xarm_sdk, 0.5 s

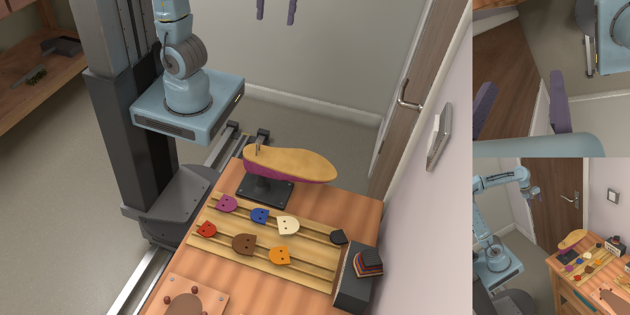R 336 -81 1203, 3 -14 -99, -100 3 -3, 64. Base. Camera 630 -936 1635, -27 65 -71, 92 39 1
arm.set_servo_cartesian([335.5, -81.4, 1203.1, -178.3, -8.0, -91.7])
arm.set_gripper_position(756)
base.move(0.0, 0.0, 0.0)

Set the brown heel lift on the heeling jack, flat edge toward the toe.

arm.set_servo_cartesian([373.1, -150.0, 1203.4, -179.3, -0.1, -151.7])
base.move(0.1, -0.2, 0.0)
